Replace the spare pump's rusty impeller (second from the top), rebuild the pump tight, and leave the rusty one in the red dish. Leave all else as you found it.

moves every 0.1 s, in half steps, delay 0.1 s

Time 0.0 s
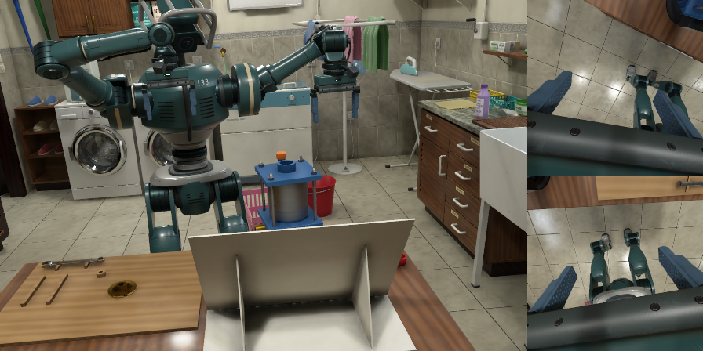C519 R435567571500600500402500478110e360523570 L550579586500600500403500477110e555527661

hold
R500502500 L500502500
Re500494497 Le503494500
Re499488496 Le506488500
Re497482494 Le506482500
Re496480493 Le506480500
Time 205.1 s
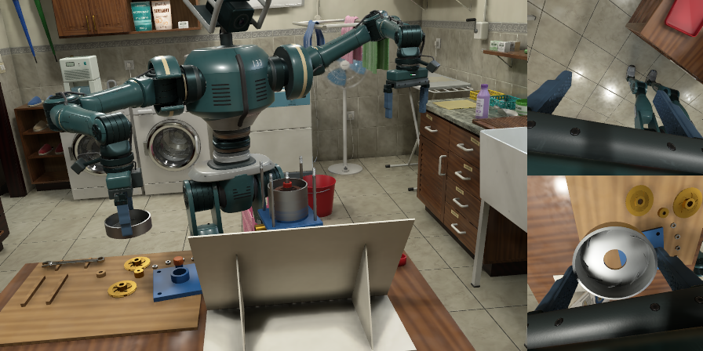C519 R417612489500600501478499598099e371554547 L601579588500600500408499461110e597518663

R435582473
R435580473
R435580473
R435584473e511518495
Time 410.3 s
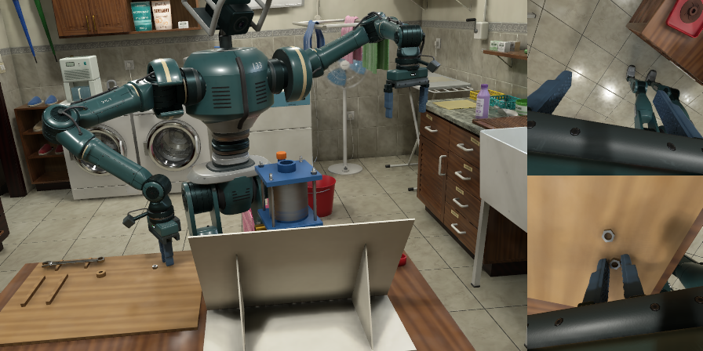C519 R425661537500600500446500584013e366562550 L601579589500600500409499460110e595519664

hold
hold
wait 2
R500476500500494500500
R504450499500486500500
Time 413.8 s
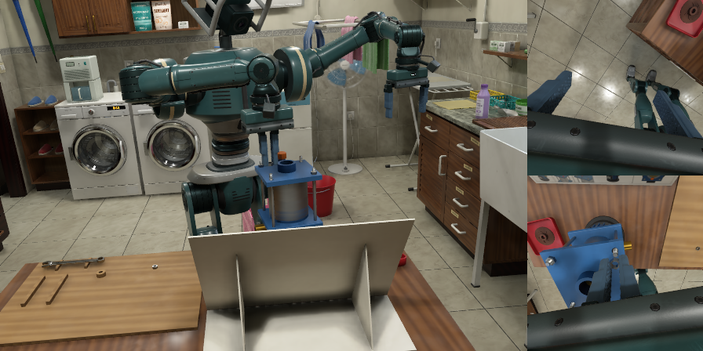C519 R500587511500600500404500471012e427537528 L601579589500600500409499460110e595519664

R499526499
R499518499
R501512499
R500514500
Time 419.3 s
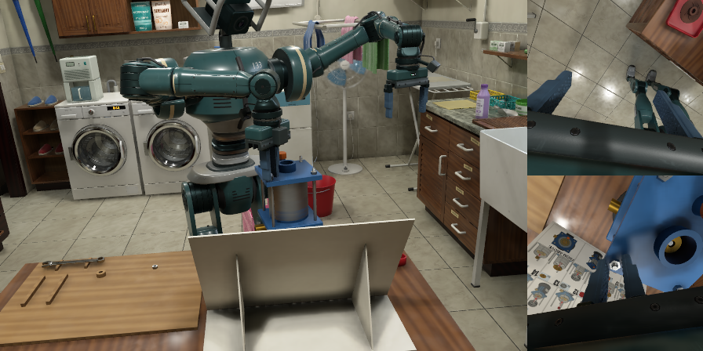C519 R499595511500600500554500584019e427535529 L601579589500600500409500460110e595519664

R500500500501388499500
R500500500499388499500
R501500499499388499500e500502500
R500500500500390500500
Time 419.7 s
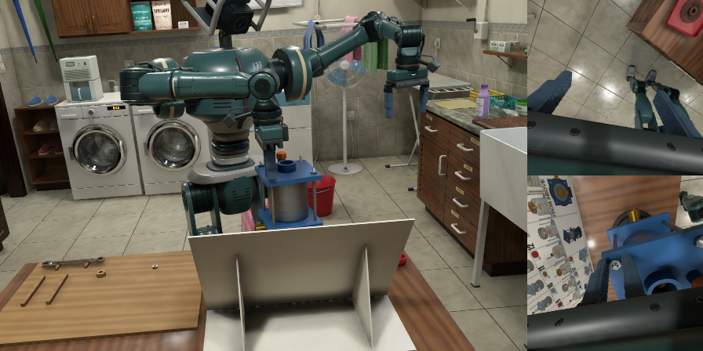C519 R499595511500600500474500597019e427538528 L601579589500600500409499460110e595519664

R500500500500388500500
R500500500500388500500
R500500500500390500500
R500500500500390500500
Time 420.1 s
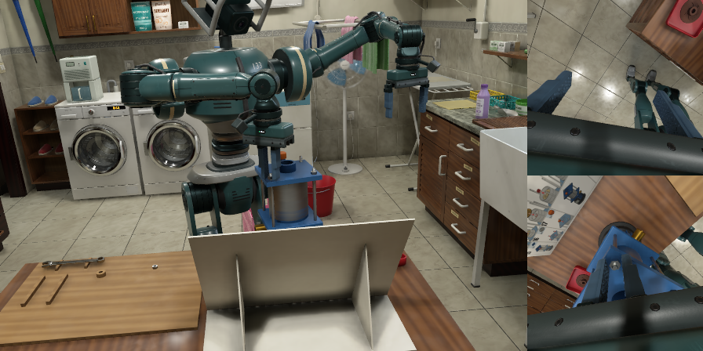C519 R499595511500600500411500545019e427539528 L601579589500600500409499460110e595519664

R500500500500388500500
R500500500499388499500
R500500500499390499500e497498500
R500500500500396500500
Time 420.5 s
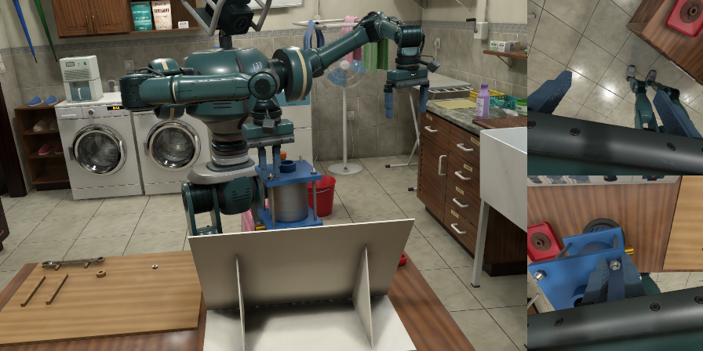C519 R499595511500600500407500464019e427541528 L601579589500600500409499460110e595519664

R500498500500434500500
hold
R500500500500496500500
hold
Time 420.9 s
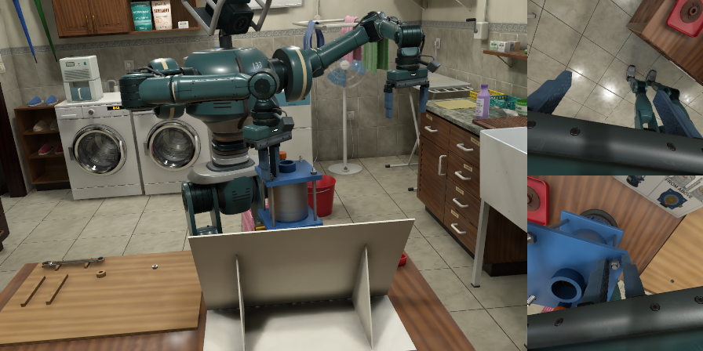C519 R499595511500600500428500431019e426541528 L601579589500600500409500460110e595519664

hold
R500500500500526500481
R500500500500554500500
R500500500500580500500
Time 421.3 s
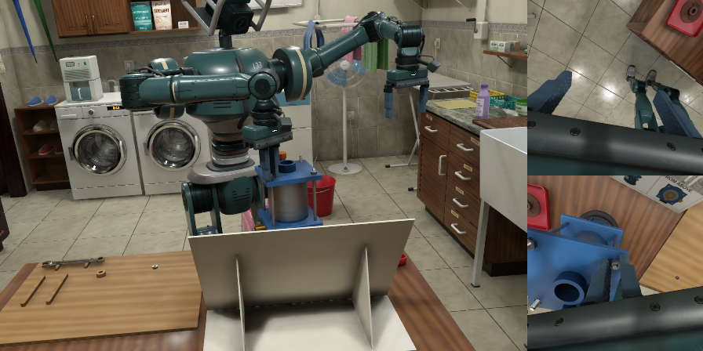C519 R500595511500600500420500441014e426541528 L601579589500600500409499460110e595519664

R500500500501600501500
R500500500501608501500
R500500500500612500500
R500500500500612500500
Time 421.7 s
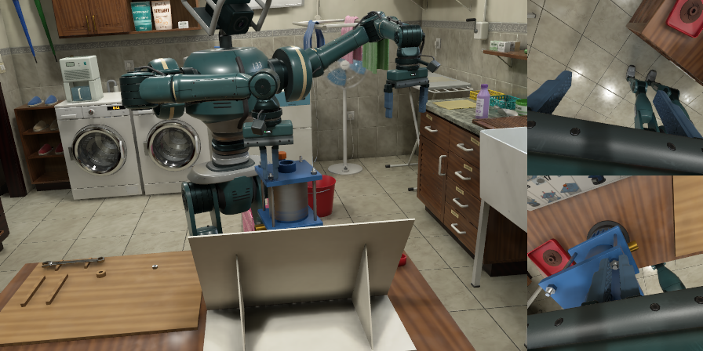C519 R500595511500600500401500511012e427540528 L601579589500600500409499460110e595519664

R500500500500612500500e501488501
R500500500500610500500
R500500500501610501500
R500500500501610501500
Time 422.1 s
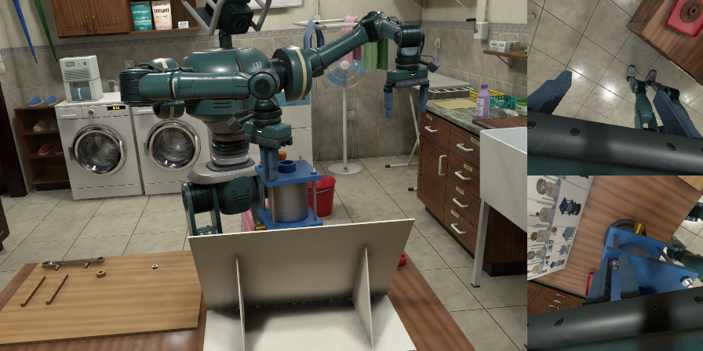C519 R500595511500600500441500581012e427538528 L601579589500600500409500460110e595519664

R500500500500610500500
R500500500500612500500
R500500500501612501500e503488503
R500500500501612501500
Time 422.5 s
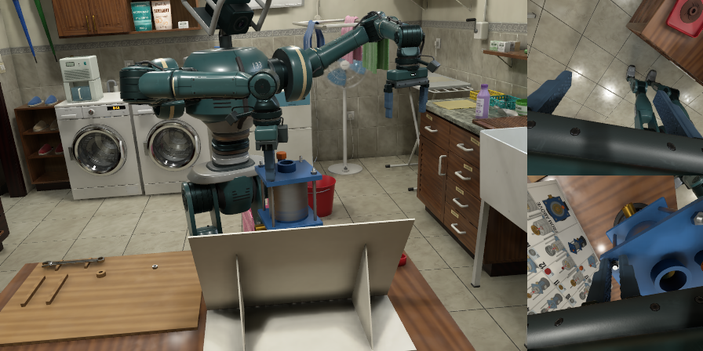C519 R500595511500600500521500598012e427537528 L601579589500600500409500460110e595519664

R500500500500612500500
R500500500500612500500
R500500500501612501500
R500500500501610501500e504484504
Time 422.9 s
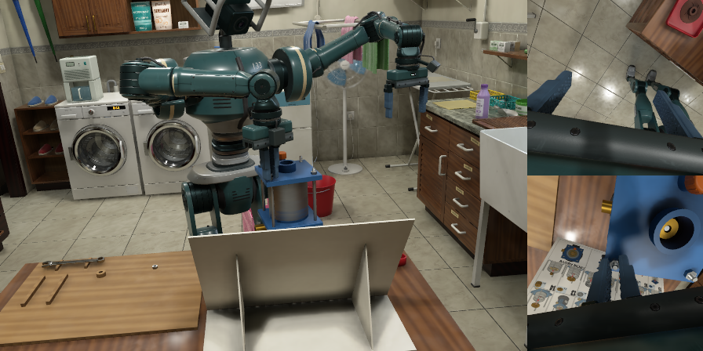C519 R499595511500600500586500550012e427535529 L601579589500600500409499460110e595519664

R500500500501612501500
R500500500501610501500
R500500500501612501500
R500500500501612501500
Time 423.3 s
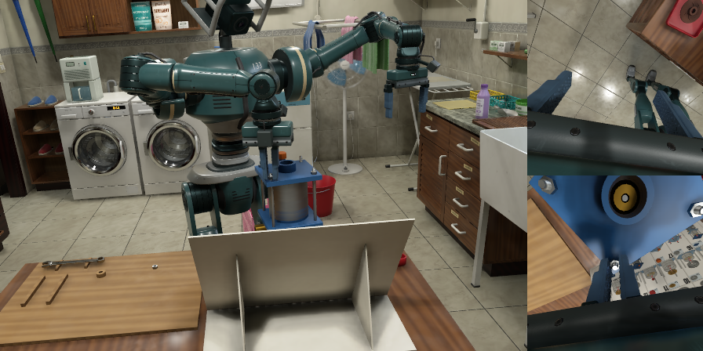C519 R499595510500600500595500470012e427532529 L601579589500600500409499460110e595519664

R500502500501612501500
R501502501500610503500
R501502501501602501500e508482506
R501502501501564501500
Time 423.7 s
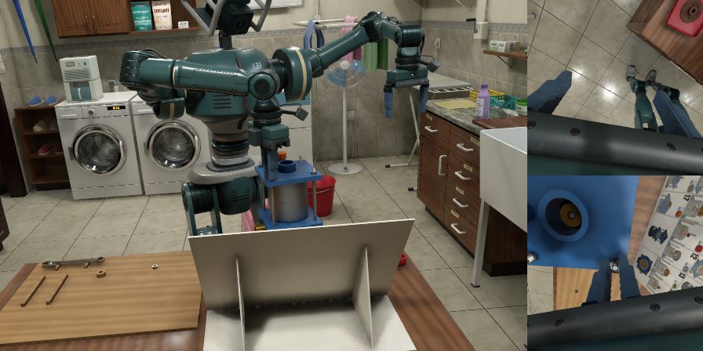C519 R499595510500600500542500409012e428530530 L601579589500600500409500460110e595519664

R500500500501524501500
hold
hold
R501500501500476500510
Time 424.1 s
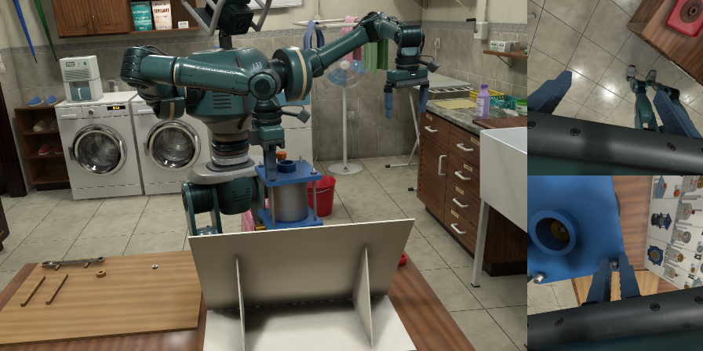C519 R499595510500600500524500403012e429528531 L601579589500600500409500460110e595519664

R501500501500448500507
R500500500501420499500
R499500499500400500500
R499500499499392499500
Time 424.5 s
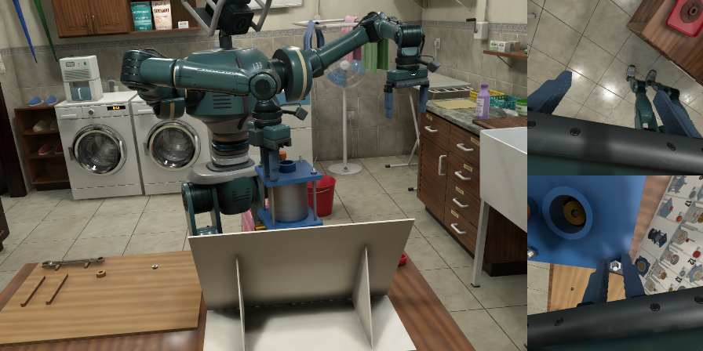C519 R499595510500600500564500423019e428529530 L601579589500600500409499460110e595519664

R500502500499388499500
R500500500500388500500
R500500500500388500500
R500500500500388500500
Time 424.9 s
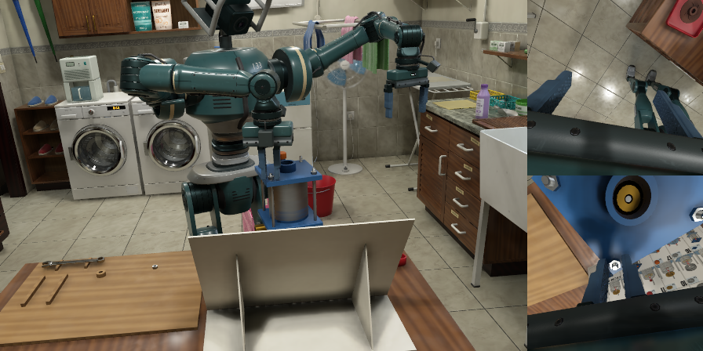C519 R500595511500600500600500496019e427533529 L601579589500600500409499460110e595519664

R500500500499390499500e499504499
R500500500499390499500
R500498500500388500500
R500500500500390500500
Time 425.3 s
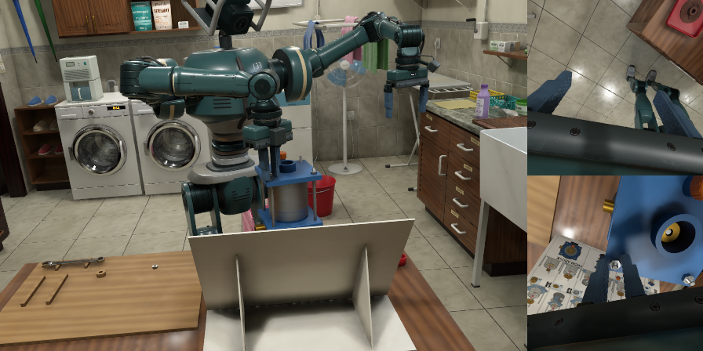C519 R499595511500600500570500571019e427534529 L601579589500600500409499460110e595519664

R500500500500388500500
R500500500500388500500
R500500500500390500500
R499500499499390499500
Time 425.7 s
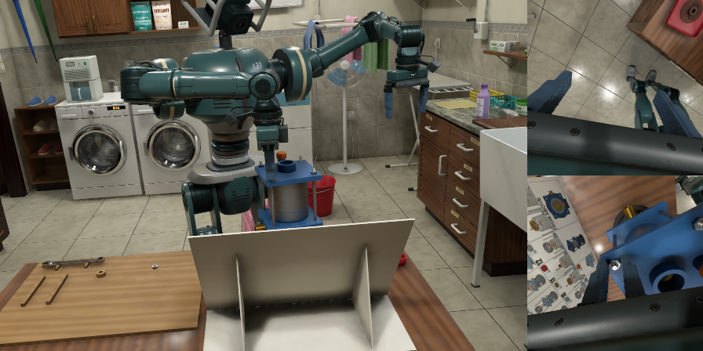C519 R500595511500600500494500600019e427537528 L601579589500600500409499460110e595519664

R499502499500390497500e496504499
R500500500500388500500
R501498501500390500500
R501500501500388500500
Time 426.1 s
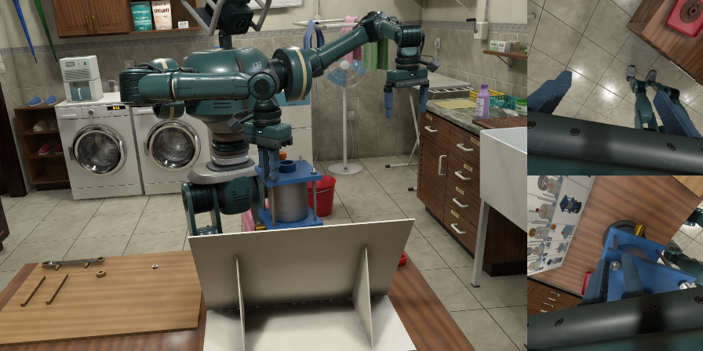C519 R499595511500600500422500562019e426539528 L601579589500600500409500460110e595519664

R499500499500390500500
R499500499500388500500
R500502500499388499500
R500502500499388499500e497500500
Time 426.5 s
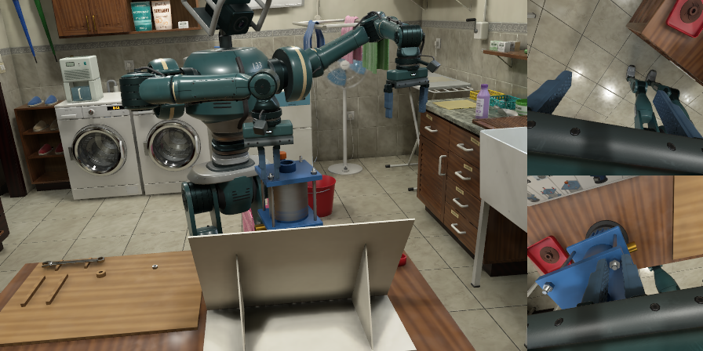C519 R499595511500600500401500484019e427541528 L601579589500600500409499460110e595519664

R500500500500398500500
R501498499500436500500
R500500500500476500500
R500500500
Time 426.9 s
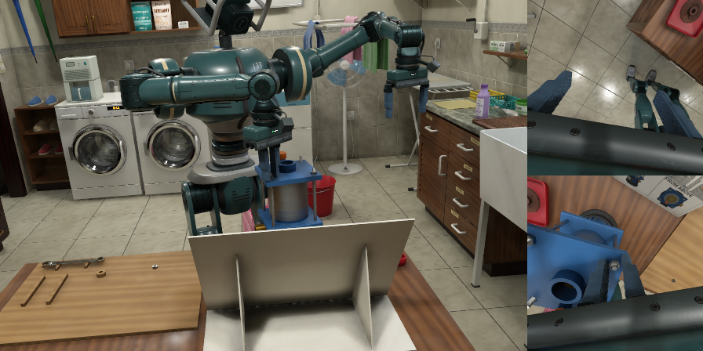C519 R499595510500600500428500431019e427541528 L601579589500600500409499460110e595519664

hold
R501500501500504500481
R500500500500524500500
R500500500500550500500
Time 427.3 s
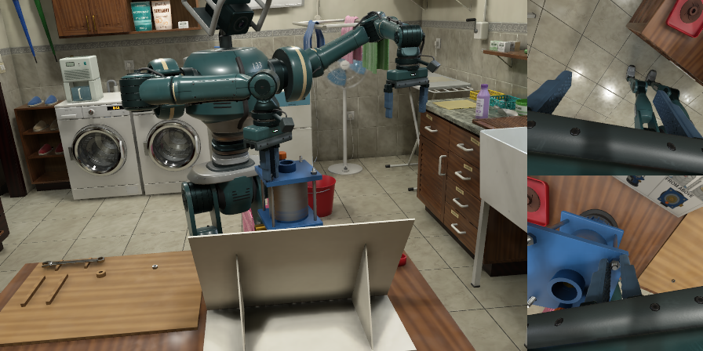C519 R500595511500600500425500433013e427541528 L601579589500600500409499460110e595519664

R500500500500578500500
R500500500500600500500
R500500500501608501500
R500500500501612501500
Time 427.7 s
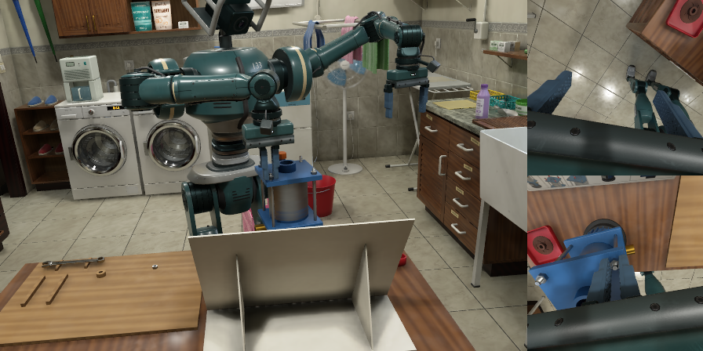C519 R500595511500600500400500490012e426541528 L601579589500600500409499460110e595519664

R500500500500610500500
R500500500500612500500e501488501
R500500500501612501500
R500500500501610501500
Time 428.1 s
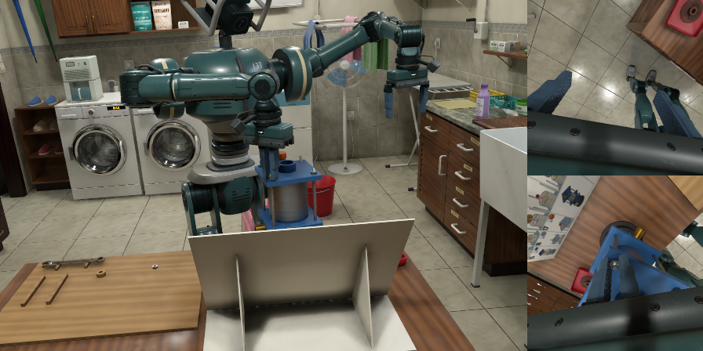C519 R500595511500600500426500567012e427539528 L601579589500600500409499460110e595519664

R500500500500610500500
R500500500500612500500
R500500500501610501500
R500500500501610501500e503486503
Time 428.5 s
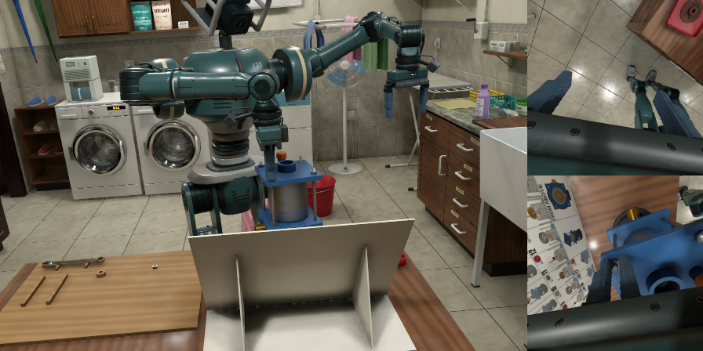C519 R499595511500600500500500600012e427538528 L601579589500600500409499460110e595519664

R500500500501612501500
R500500500500610500500
R500500500500612500500
R500500500501610501500
